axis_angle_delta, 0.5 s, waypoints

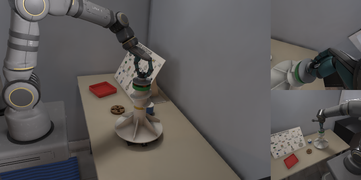R 488 77 306, 0 2 -100, 78 -63 -1, 21, tips 14 24 104, 18 56 105, 3 57 106. Base. Camera 193 -678 657, 30 83 -47, 95 -31 5

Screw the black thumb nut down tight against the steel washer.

position: -0.1 -0.4 0.0; rotation: -0.01 0.01 -1.00 70.0; gripper: 0.6; thumb: -0.1 1.7 -0.5; index: -0.1 -1.2 -0.3; middle: 0.0 -0.9 -0.3
base: 0.0 0.0 0.0
